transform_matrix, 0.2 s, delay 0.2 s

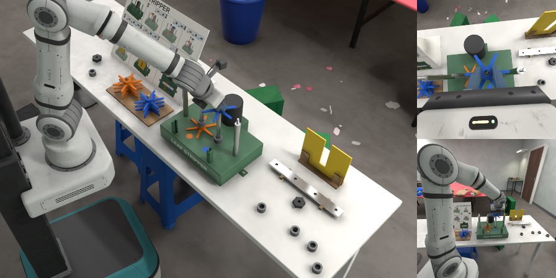R 499 -202 229, 52 13 -84, 24 -97 0, 27. Base. Camera -46 -1087 1252, 33 57 -75, 87 -49 1
matrix: 0.818 0.240 0.522 0.499 0.201 -0.971 0.131 -0.202 0.538 -0.002 -0.843 0.229; gripper: 0.027
base: 0.000 0.000 0.000

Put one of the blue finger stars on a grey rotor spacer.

matrix: 0.818 0.240 0.523 0.499 0.201 -0.971 0.130 -0.202 0.539 -0.002 -0.843 0.148; gripper: 0.019
